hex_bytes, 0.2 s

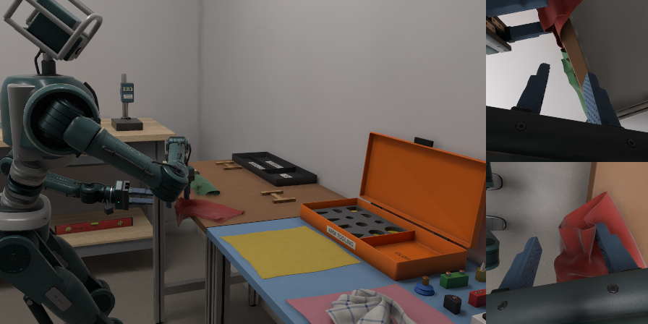R -209 515 1597, -2 98 21, 75 -13 65, 63. L -314 520 1647, 99 8 13, -14 82 55, 40. Base. Camera 526, 1 23 97, 100 -3 0

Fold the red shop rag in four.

8068157E496E8038106E1800800800800800800A36800800800
